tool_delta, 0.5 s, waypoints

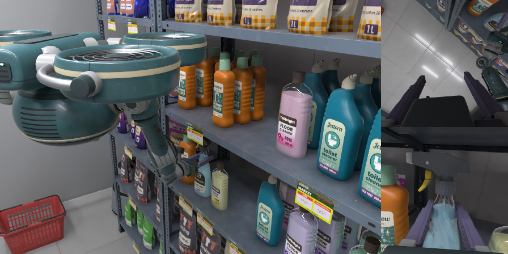R 65 626 1252, 67 0 74, 74 -1 -67, 43. L -253 427 1158, 0 100 0, 98 0 -21, 80. Camera 1647, 0 36 93, 100 0 0

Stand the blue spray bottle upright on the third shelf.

R500500500500500500527 L500500500
